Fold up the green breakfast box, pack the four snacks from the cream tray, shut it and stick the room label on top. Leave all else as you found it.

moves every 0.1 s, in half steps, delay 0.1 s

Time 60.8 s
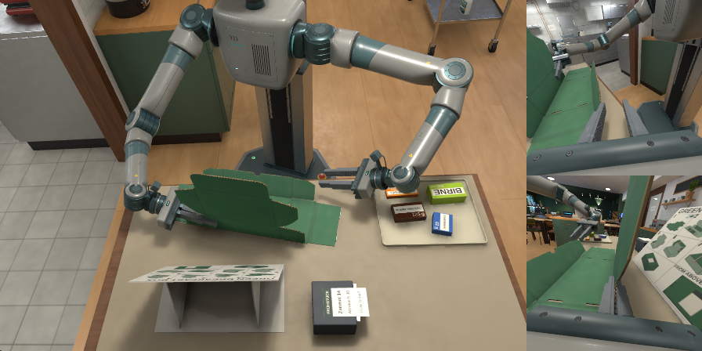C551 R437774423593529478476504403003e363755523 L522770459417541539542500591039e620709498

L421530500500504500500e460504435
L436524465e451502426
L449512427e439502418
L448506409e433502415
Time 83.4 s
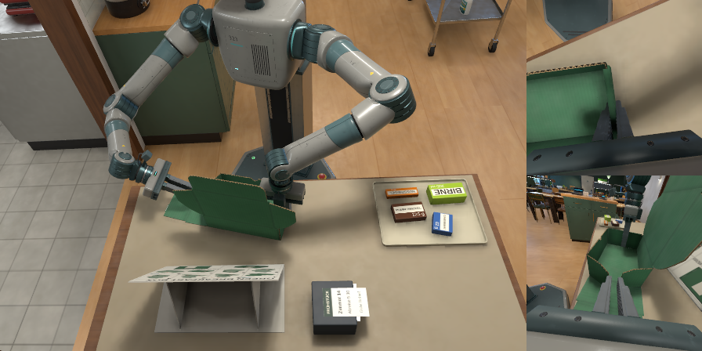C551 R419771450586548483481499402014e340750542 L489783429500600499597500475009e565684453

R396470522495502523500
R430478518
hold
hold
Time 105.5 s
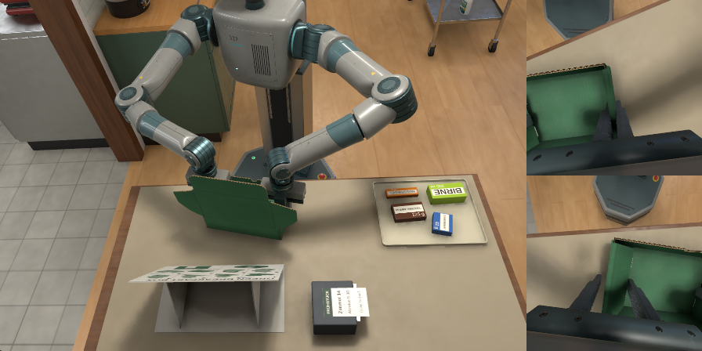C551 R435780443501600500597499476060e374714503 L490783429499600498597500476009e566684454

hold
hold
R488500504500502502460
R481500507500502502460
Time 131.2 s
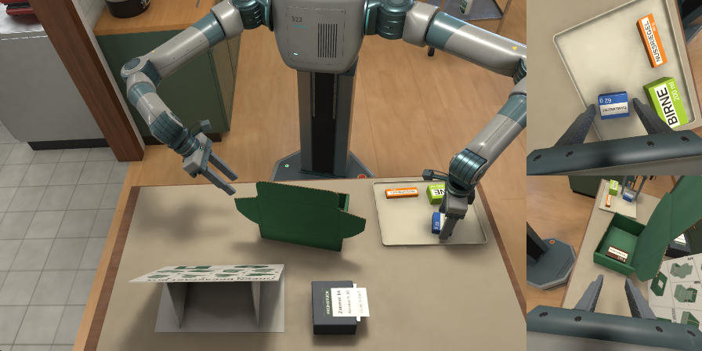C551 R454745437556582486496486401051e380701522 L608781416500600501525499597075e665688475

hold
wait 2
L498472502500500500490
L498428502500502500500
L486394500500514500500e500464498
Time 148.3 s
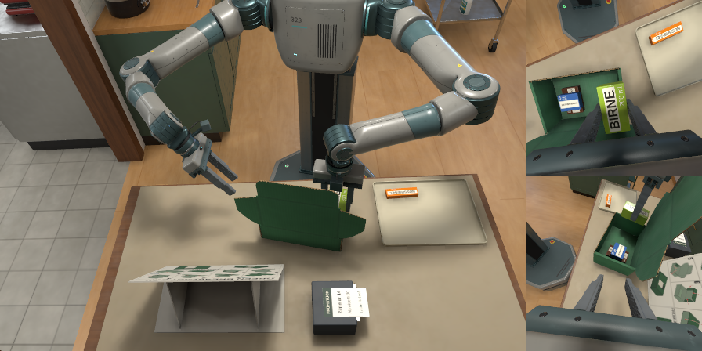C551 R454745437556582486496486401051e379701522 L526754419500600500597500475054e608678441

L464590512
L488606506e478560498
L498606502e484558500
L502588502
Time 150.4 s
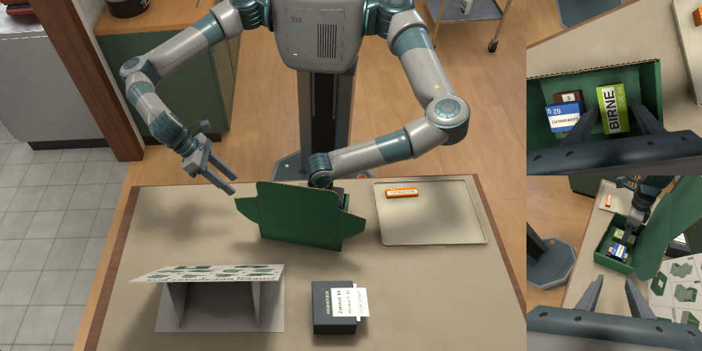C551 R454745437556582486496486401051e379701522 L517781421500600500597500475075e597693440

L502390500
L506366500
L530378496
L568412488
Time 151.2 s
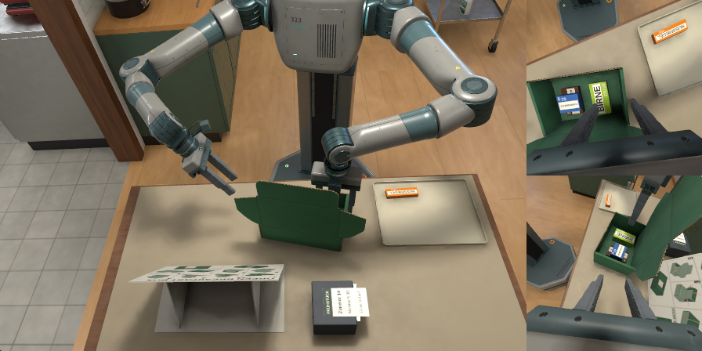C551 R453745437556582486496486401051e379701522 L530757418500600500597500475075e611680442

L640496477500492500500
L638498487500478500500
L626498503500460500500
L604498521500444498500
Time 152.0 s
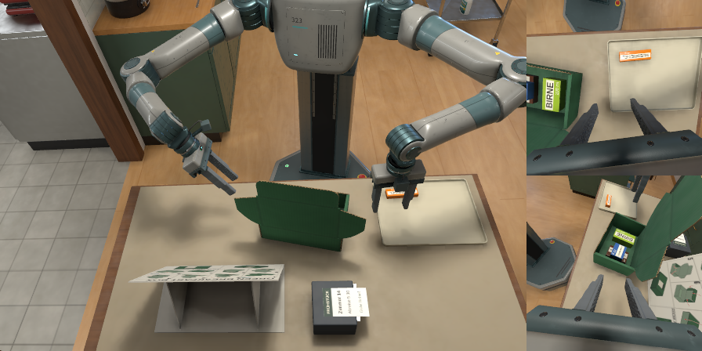C551 R454745437556582486496486401051e379701522 L567756418500600499599500513075e643680456

L532498552502424500500e536496526
L530500554502424500500
L530500552500424500500
L528498554500424500500
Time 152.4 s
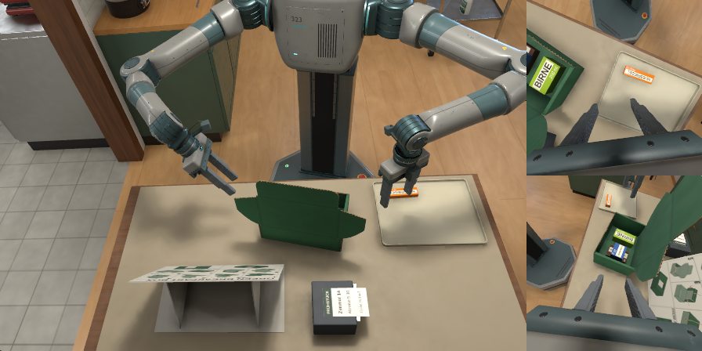C551 R454745437556582486496486401051e379701522 L572756426500600500585500553075e650679461

L528500552500424500500
L528502554500424500500
L530514556500424500500
L532532558500424500500e532514530
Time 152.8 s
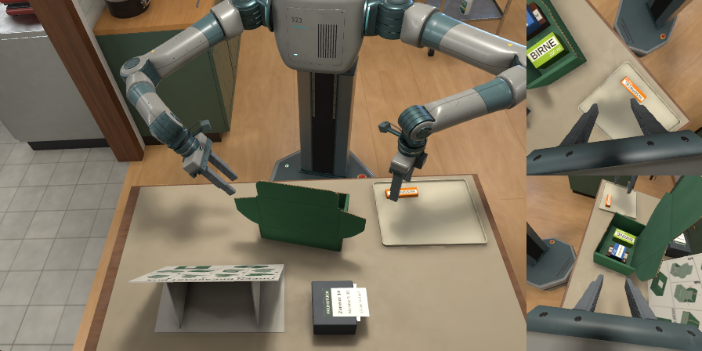C551 R454745437556582486496486401051e379701522 L577757434500600499555500583075e656680466

L532558560502426500500e530520530
L534586560502430500500
L528584552500444500500
L518558536500466500500
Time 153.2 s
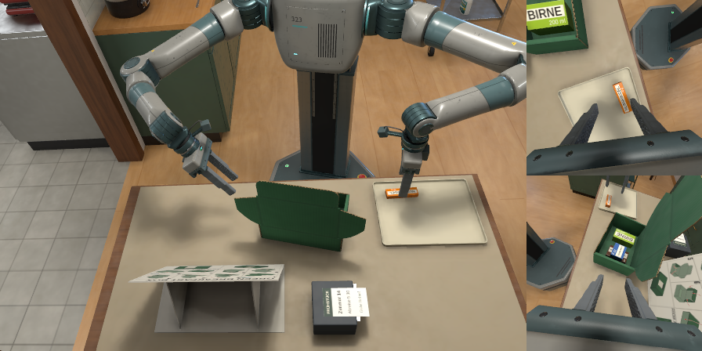C551 R454745437556582486496486401051e379701522 L581763442500600500521500598075e661683471

L508526518
hold
hold
hold
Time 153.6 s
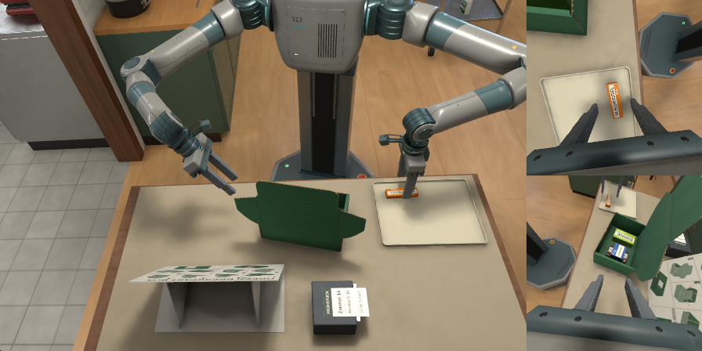C551 R454745437556582486496486401051e379701522 L584772447500600500502500600075e663686473

L500520506500494500471
L500542508500490500500
L500556508
L500556506
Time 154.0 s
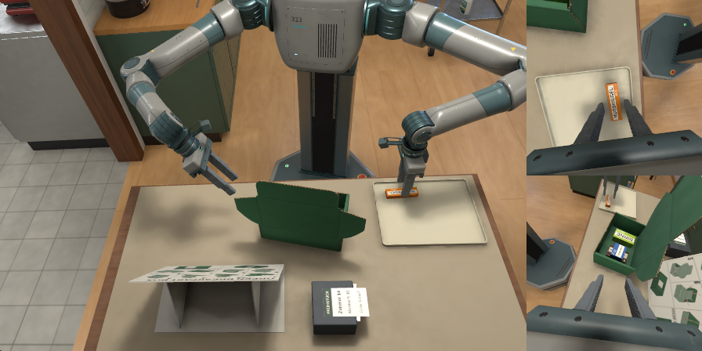C551 R454745437556582486496486401051e379701522 L585776448501600500498500600046e663688473

L500538504
hold
L500506502
hold
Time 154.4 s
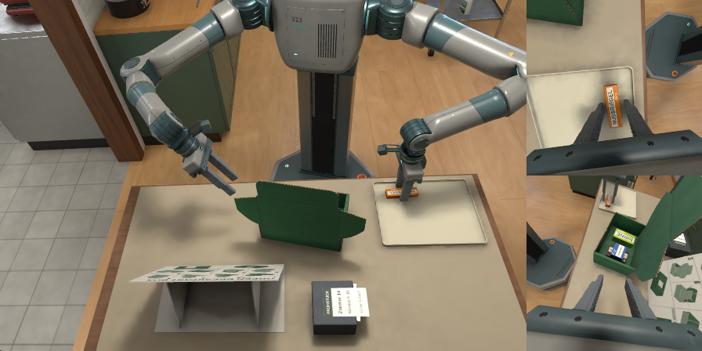C551 R454745436556582486496486401051e379701522 L584782448500600500497500600046e662691473

hold
hold
L500498502500500500476
hold
hold
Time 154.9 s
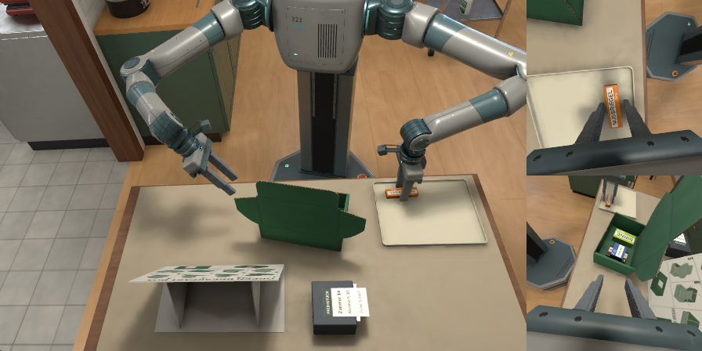C551 R454745437556582486496486401051e379701522 L585783448500600500497500600044e662691473

hold
L500498502500500500492
hold
L500472502
L500428500
L494394492498512500500e504454500
L486386478500532500500
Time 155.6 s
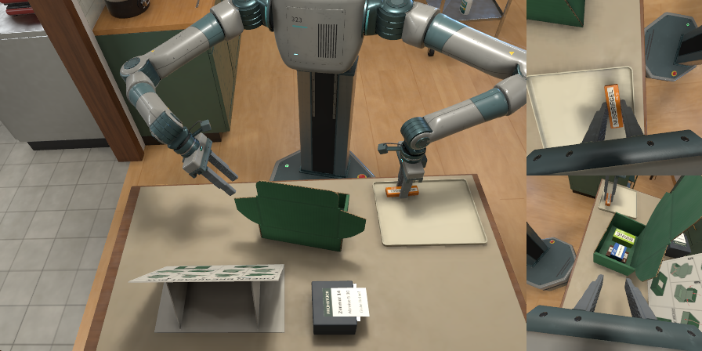C551 R454745436556582486496486401051e379701522 L585779448500600500497500600029e663690473

L478406466500554500500
L472436454500568500500
L468462448500576500500
L468476446500578500500
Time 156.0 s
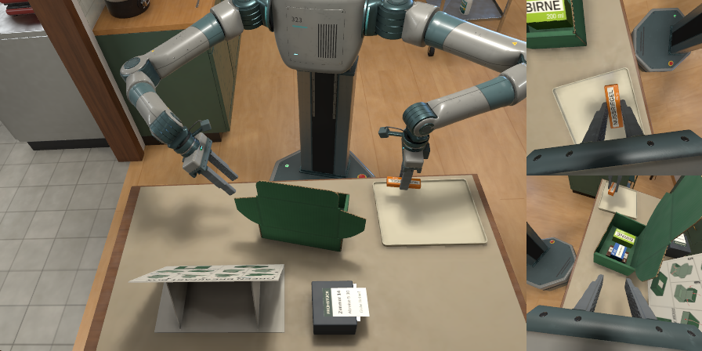C551 R454745437556582486496486401051e379701522 L582763443500600500521500598029e661683471

L468482446500580500500
L468482446498580500500e460488464
L468482446498580500500
L468482446498580500500
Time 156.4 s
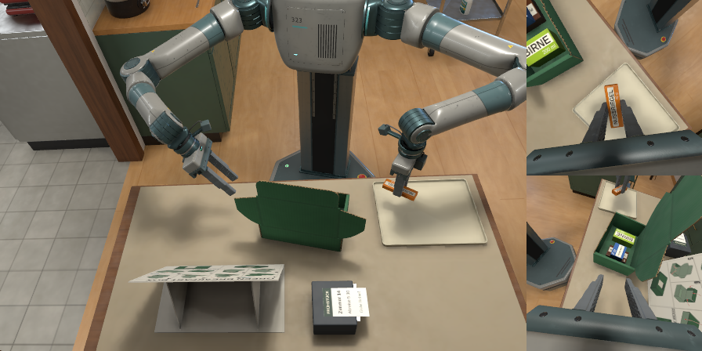C551 R454745436556582486496486401051e379701522 L577760434500600500561500579029e655681466

L468482446500580498500
L470482446498580500500
L468482446498578500500
L464482448498578500500e448492464
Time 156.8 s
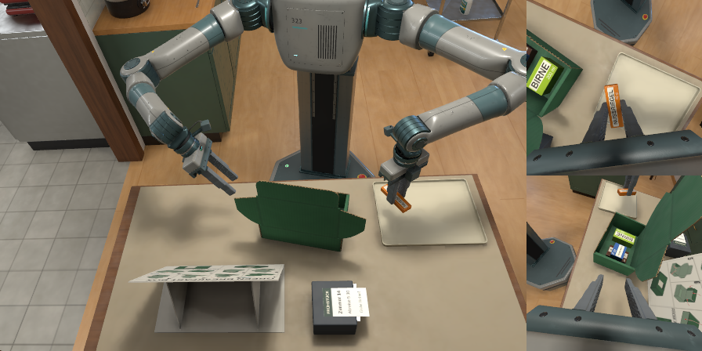C551 R454745437556582486496486401051e379701522 L572758426500600500587500550029e649680460

L452484450500580500500e440488460
L436484454500580500500
L414486464498572500500
L388486483498558500500
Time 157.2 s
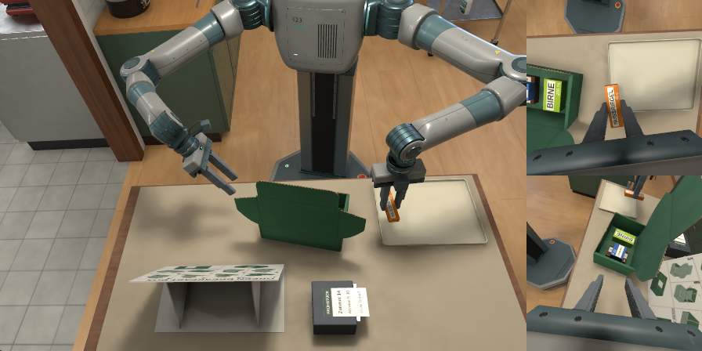C551 R454745437556582486496486401051e379701522 L566755418500600500600500508029e640678455

L368490503498538500500
L358494521
L354496531e376498455
L354498537e374498461
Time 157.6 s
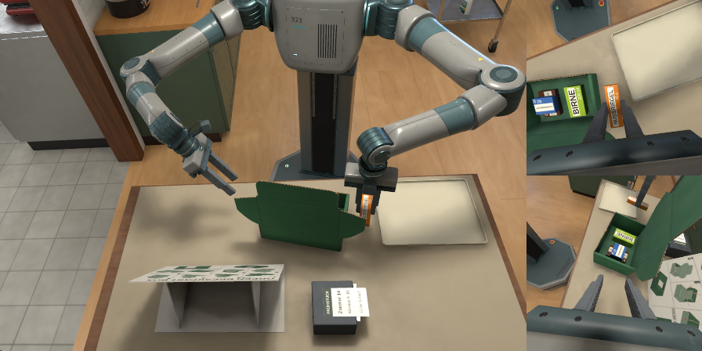C551 R454745436556582486496486401051e379701522 L548754414500600500597500477029e624678446

L364510535e380502469
L384532531
L414562522
L450588514
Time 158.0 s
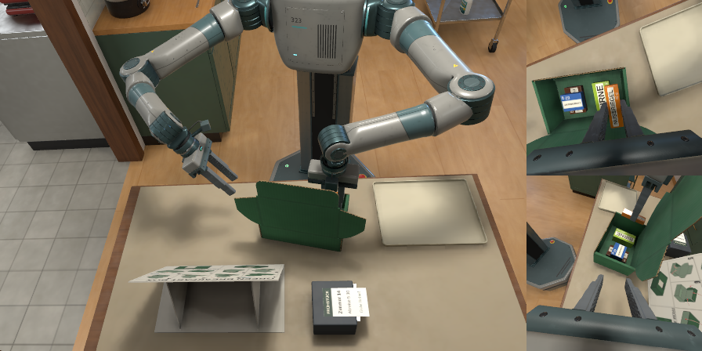C551 R454745437556582486496486401051e379701522 L525755419501600500597499476029e605678441

L480594508
L496580504
L502554502
hold
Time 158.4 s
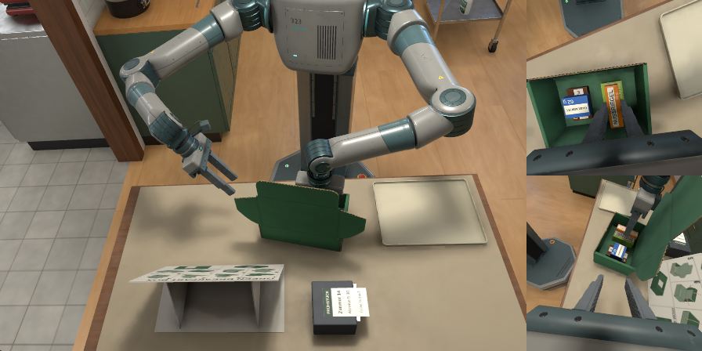C551 R453745437556582486496486401051e379701522 L516768421501600500597500476029e598686439

L502512502500502500500
L502502502
hold
hold
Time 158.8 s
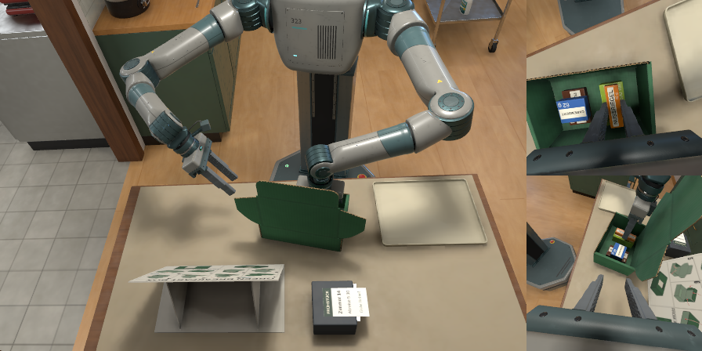C551 R454745437556582486496486401051e379701522 L516773421500600500597500475029e598688439

R488494458508516492500 L502498502500500500521
R476490416518530484500 L502490502
R485490394520536480500 L502452504
R512494400518530482500 L506410504500498502500
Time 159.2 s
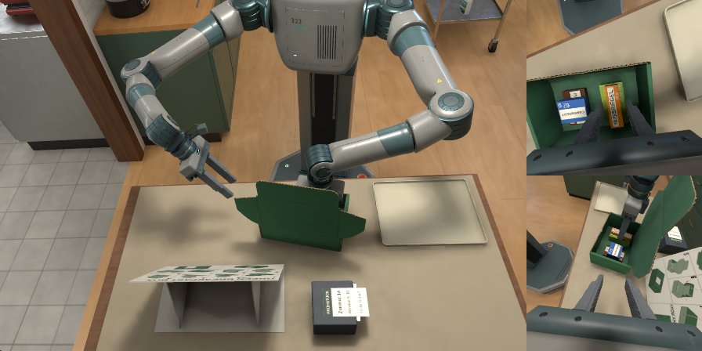C551 R453745434557581486492488401051e381701520 L517773422500600500597500475050e598688439

R546498428510520488500 L524386504506486506500
R570498454 L544388502512472512500
R584500470 L568418496520456520500
R590502476 L582450488526444526500
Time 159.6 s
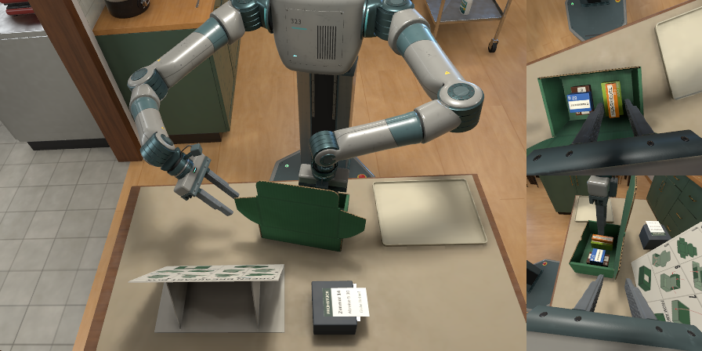C551 R454744418563576485476500403051e389702510 L518761422499600501598502479050e604681440

R592504478 L592472482530436530500
R592504478 L594482478530434530500e630526545
R590504478 L594484480530432530500e626524553
R586504480500500500500 L592482478530432530500
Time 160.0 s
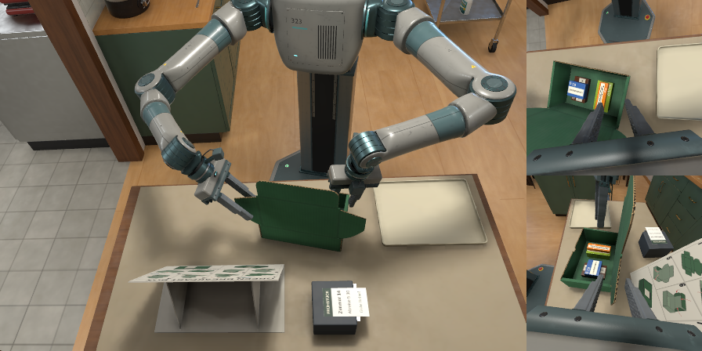C551 R469745414562576484475500403051e395703503 L531752419482598512598516510050e624683446

R562502488 L592482476530432530500
R534500494 L590482470530432530500
L578482458532432526500
L560484444536432522500
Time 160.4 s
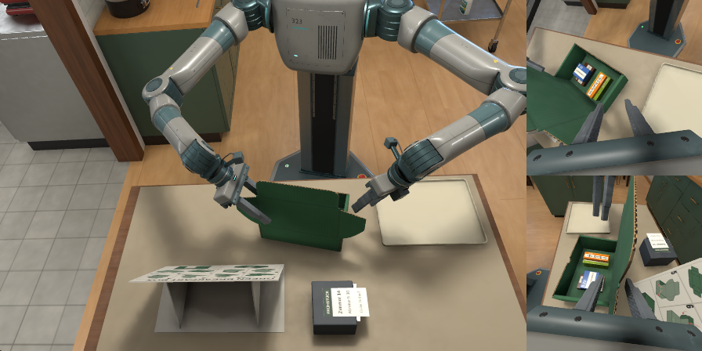C551 R482746411562577484475500403051e401704498 L548749415458589517580528554050e643686456

L534486420540434516500
L511490400542434510500
L493490384546436504500e424504448
L485492382544440500500e410500444
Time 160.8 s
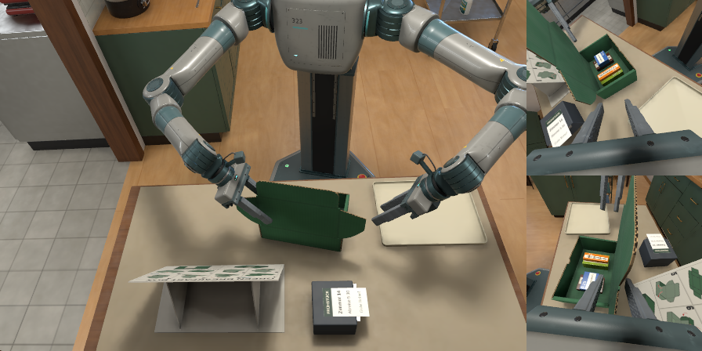C551 R482746411562577484475500403051e402704497 L555747403443580516551519584050e647689459

L486492414532456500500e422498450
L490494454
hold
hold
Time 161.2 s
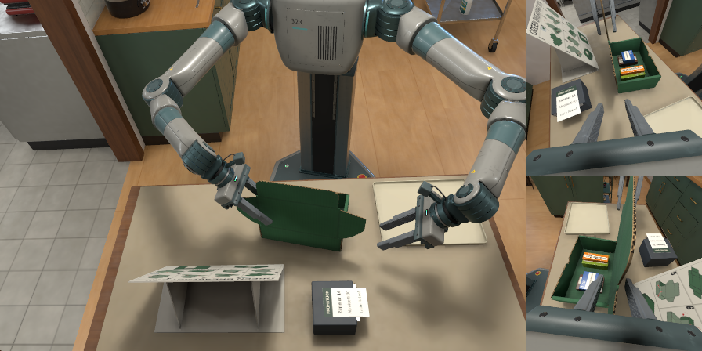C551 R482746410562577484475500403051e402704497 L554747387438576517526500596050e636689452

hold
hold
hold
L496498502
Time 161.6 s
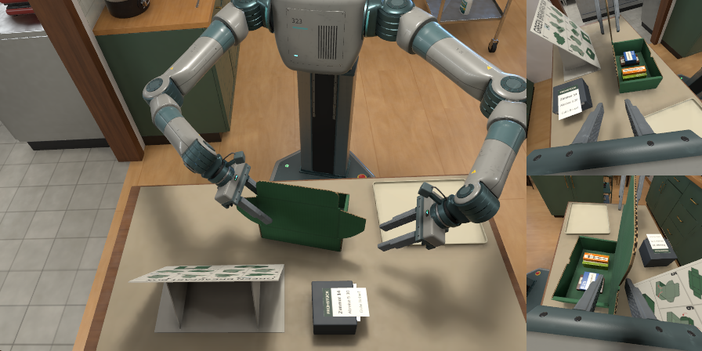C551 R482746411562577484475500403051e402704498 L554746387438576516525500597050e636689452

L494496502
hold
hold
hold
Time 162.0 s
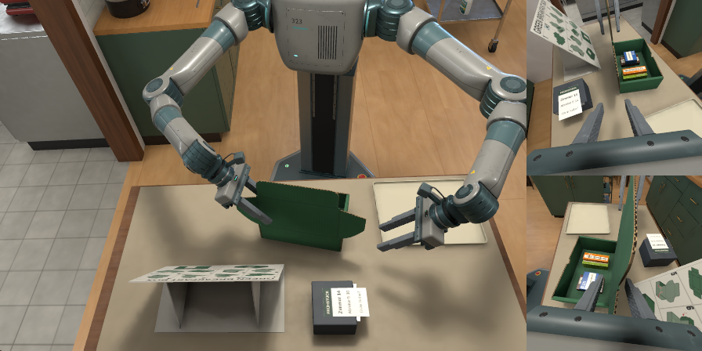C551 R482746411562577484475500403051e402704498 L553746387438577516525500597050e636689452

hold
R498498504500500500460 L474498474500500500510
R498498504500500500460 L450498452
R498498502500500500461 L428498456
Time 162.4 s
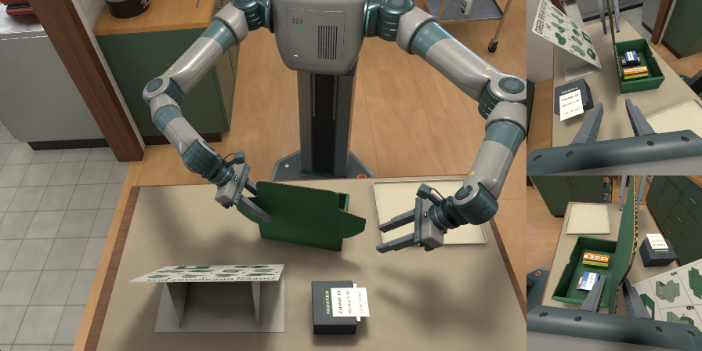C551 R482746411562577484475500403039e402704498 L553746386438577516525500597052e634689451

L418500478
L418498502
L424498518
L448496540
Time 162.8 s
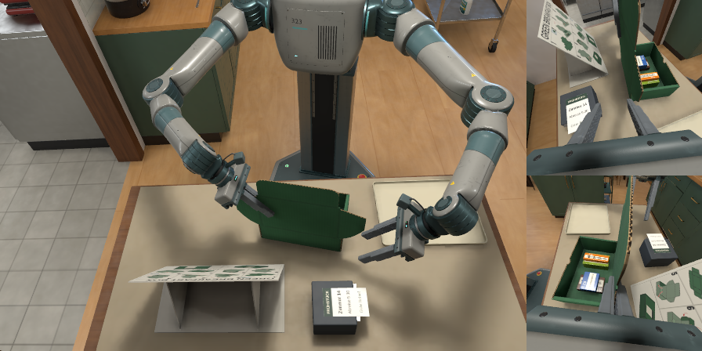C551 R482746411562577484475501403002e402703497 L539746381438576516525500597060e622690446

L474496558
L490496572
L492496578
L476498576e530494512
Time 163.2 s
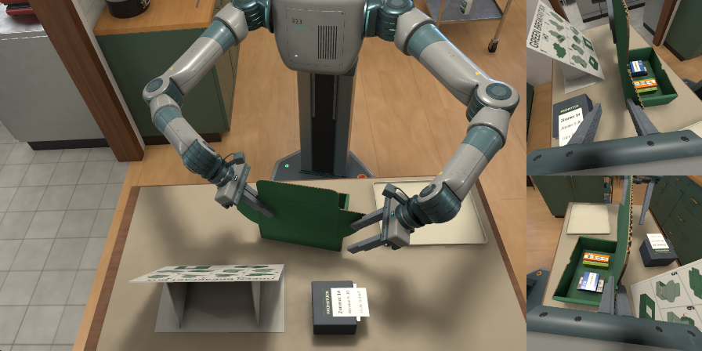C551 R482746411562577485476500403002e402703497 L535746389438577515525501597059e626690447

L456498570
L436498556
L426498542
L420498532
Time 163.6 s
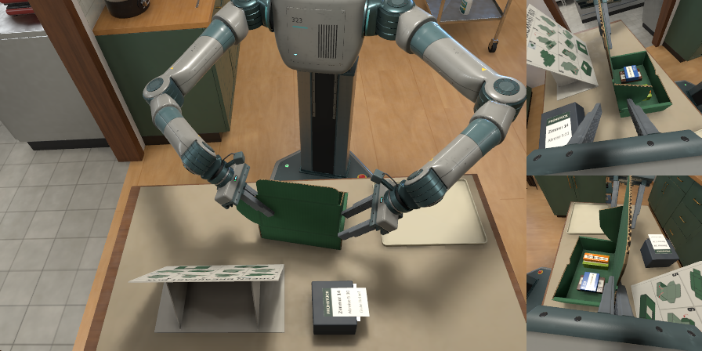C551 R482746411563577485476501403002e402703497 L528746399438577515525501597060e631688449

L420498522
L440498516
hold
hold
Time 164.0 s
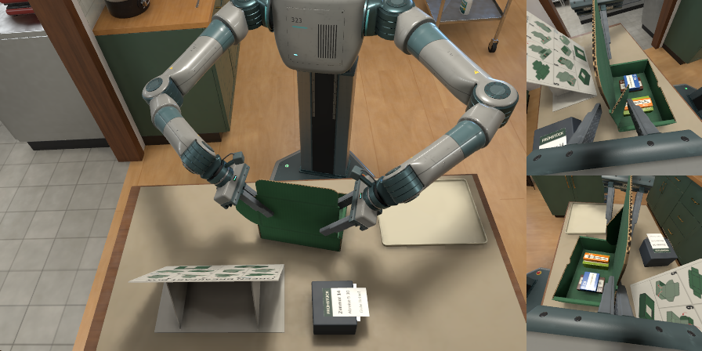C551 R482746411562577484475500403002e402703497 L518746402438577516525500597060e625688447

hold
hold
L498498502
R502500504500502500540 L498498502500500500460
R502500504500502500540 L498498502500500500460
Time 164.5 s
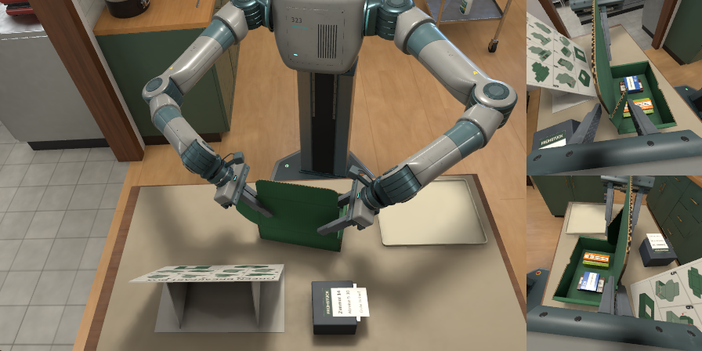C551 R482746410562577484475500403002e402703498 L517746402438577516525500597060e624688446

R502498502500502500540 L500498502500500500460
R500498502500500500519 L500498502500500500479
hold
hold
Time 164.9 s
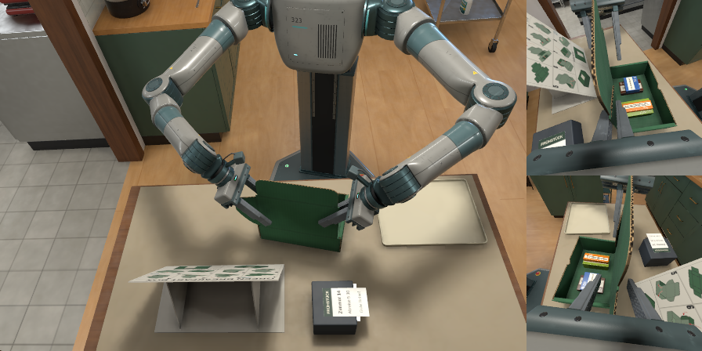C551 R482746411562577484474500403060e402703498 L516746402438577517526500597009e624689446

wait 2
R494498504
R458498514
R416498524
R384496533
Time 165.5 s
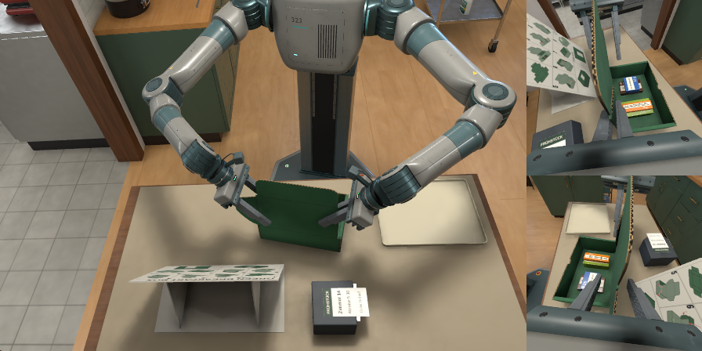C551 R481746411562577484475500403060e401703498 L516746402438577517526500597009e623689446

R370498537
R366498535
R370498525500500500500
R392498483
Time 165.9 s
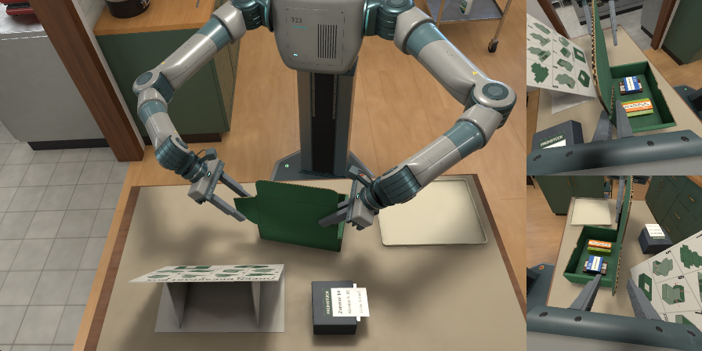C551 R461746416562576484475500403060e391703507 L516746402438577517526500597008e624689446

R426498442
R478498422
R524500428
R558498446
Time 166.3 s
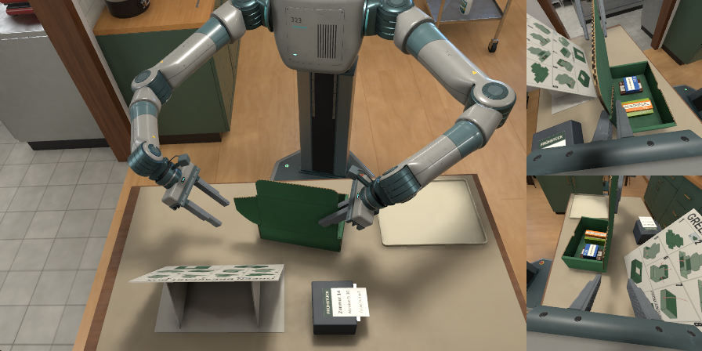C551 R447746410563576484475500403060e393702505 L516746402438577517526500597008e624689446

R572498468
R568496500
R558498528
R548498552
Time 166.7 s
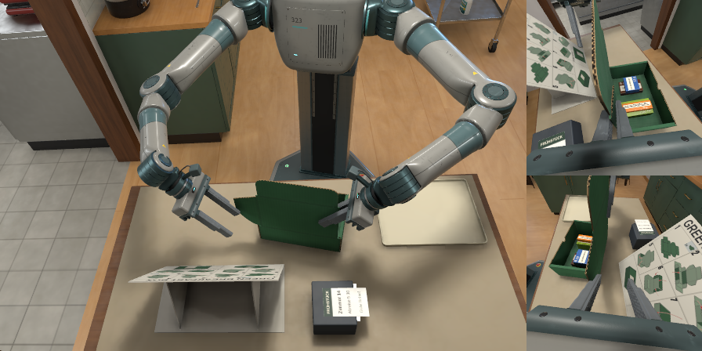C551 R456746403562577484475500403060e400701498 L516746402438577517526500597008e624689446

R546498562e466508532
R556498558 Le492498496
R570498544
R580498524 L500498500500496500500
